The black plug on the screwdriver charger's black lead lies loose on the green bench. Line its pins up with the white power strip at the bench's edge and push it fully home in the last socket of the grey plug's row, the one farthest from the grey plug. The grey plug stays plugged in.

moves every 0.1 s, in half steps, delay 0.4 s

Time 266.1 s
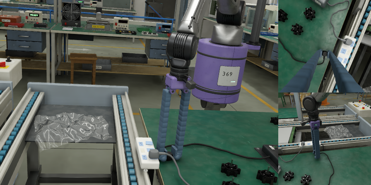C519 R540654515500600501406500467029e576480591

R500480502
R500468502
R500458502500504500500
R500448502500520500500
R498436500500538500500
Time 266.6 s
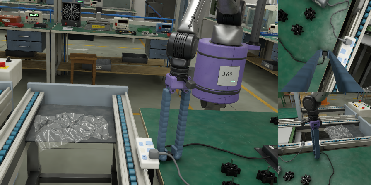C519 R540653515500600500406500467029e576479592

R498432500502558500500
R496430499501576498500
R495432497501582498500
R490434494500582498500
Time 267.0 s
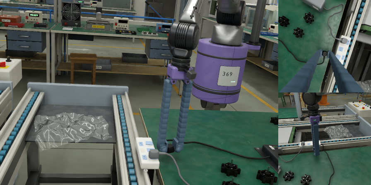C519 R540644515500600500403500477029e577474593

R481452490500582500500
R470476487500582500500
R468502489500584500500
R474520494500584500500
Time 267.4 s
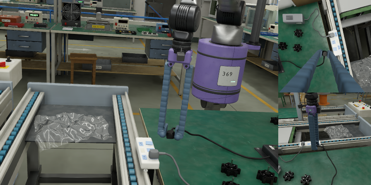C519 R538629514500600500406500533029e578466597

R479522497498582500500
R484516500498580500500
R490510502498568500500
R494506501498550500500
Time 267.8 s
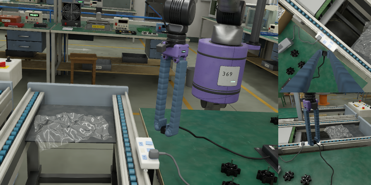C519 R533627512500600501444499583029e576468597

R498500500500528500500
hold
R500496502
R500496502498500500500
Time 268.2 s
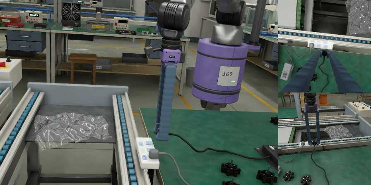C519 R529631511500600500494500600029e573472596

hold
R500496502
hold
R502498501500492500500
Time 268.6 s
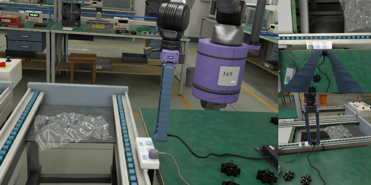C519 R529631511500600500502500600028e573472596

R510496506500476500500
R521496511500456502500
R536500513500436502500
R548510519500424500500
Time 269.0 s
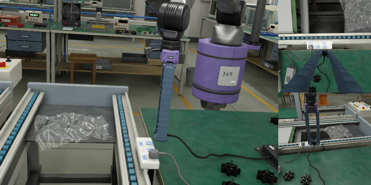C519 R529631511500600500502500600028e573472596

R550526518502422500500
R544538518502420500500
R532548512502418500500
R521550509501418498500
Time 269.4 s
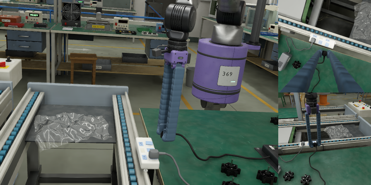C519 R535632513499600500463500593028e576468596

R510544506500420498500
R507540504498420500500
R505534503498420500500
R503526503500424500500
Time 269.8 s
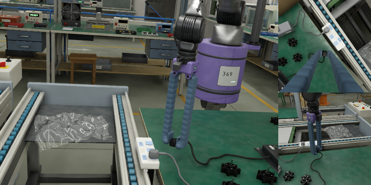C519 R544643516500600501412499548028e580470594

R500522502500440500500
R500516502500458500500
R500510502498480500500
R500502502
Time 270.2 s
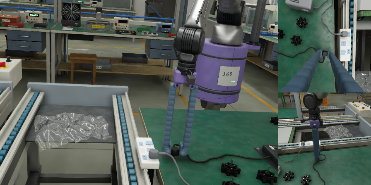C519 R545650517500600500400500496028e580473592

R500498502
R500498500500500500515
R500498500
hold
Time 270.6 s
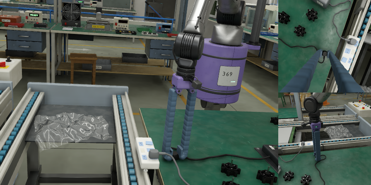C519 R545654517500600500404500471028e579476591

hold
hold
hold
R499494502503506489500
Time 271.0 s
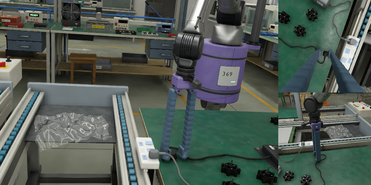C519 R545654517500600500405500470044e579476591

R495492503507510478495
R490494501508510473500
R494494501506508474500
R496498501504506483500
R497502503
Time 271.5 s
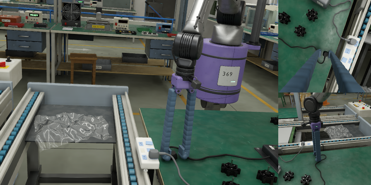C519 R545654517505600502404505473042e574481591

R500504502500500500461
R500504502500500500500
hold
R501502504
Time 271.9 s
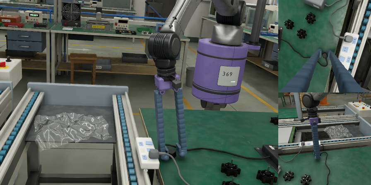C519 R543653517520598505405521478038e567492592

hold
hold
R501500504500500500516
R501496504500500500522
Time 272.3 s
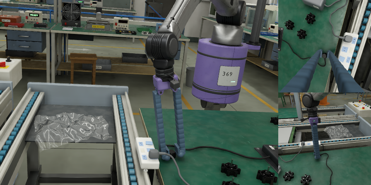C519 R543653516520598505405521478028e567492592

hold
hold
hold
hold
R500498506498494507500
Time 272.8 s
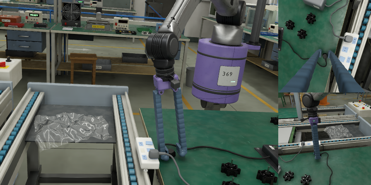C519 R544652517520598505405521478050e567491592

R499500511495486514500
R500498515494480518500
R496496516493478520500
R499494513494478518500
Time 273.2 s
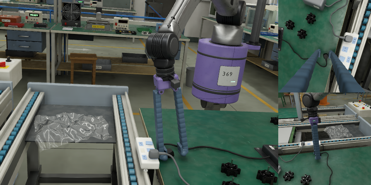C519 R543652517519598505405520477049e568489592

R501494510496482516500
R498498507499490511500
hold
R500496502500500500500
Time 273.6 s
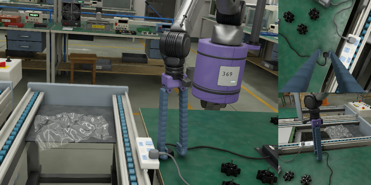C519 R543653519507600502407508465050e574479593

hold
R500496502
hold
hold
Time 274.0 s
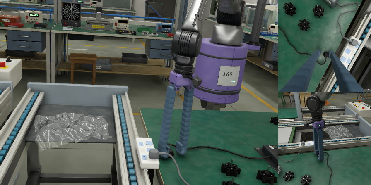C519 R543653520499600500410500457050e578473593

hold
R493494504500498500490
R489492507500498498479
R491492506
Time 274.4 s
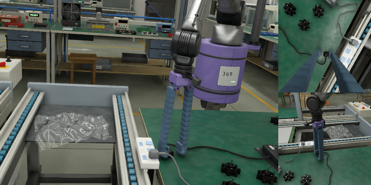C519 R543653520500600500410500457050e578473593

R497496503500500500497
R502502501
R502506501
R502508501
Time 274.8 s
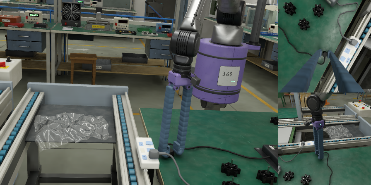C519 R542652521500600500410500456029e577473594

R502510501
R502512501
R502510501
hold
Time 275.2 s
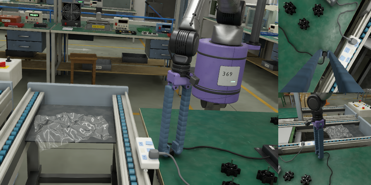C519 R542652521500600500410500456028e577473594

R502508501
hold
hold
R500510500
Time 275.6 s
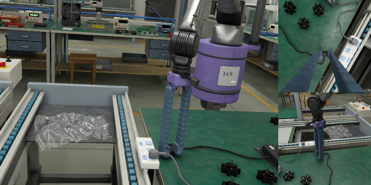C519 R542653521500600500410500456029e577474593

R500512500
hold
R502514501
hold
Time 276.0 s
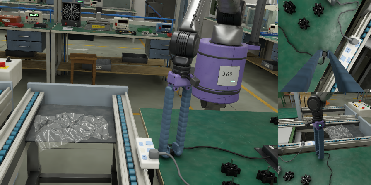C519 R542653522500600500410500456029e577474593

hold
hold
R500518502
R500522502
R500520502500500500509
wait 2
